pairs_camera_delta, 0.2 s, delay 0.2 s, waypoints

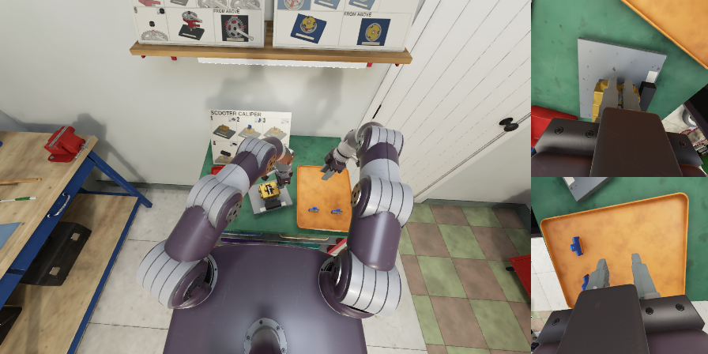R 275 -14 925, -29 58 76, 5 -79 62, 36. L 72 39 959, 0 54 84, 28 81 -52, 10. Base. Camera 922, 0 -54 -84

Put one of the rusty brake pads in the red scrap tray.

R: position x=+0 y=+0 z=+0 | L: position x=+35 y=-9 z=+5 rotation rx=+0.3 ry=+0.4 rz=-0.7 grip=-2 | base forward=+0 left=+0 turn_left=+0.0
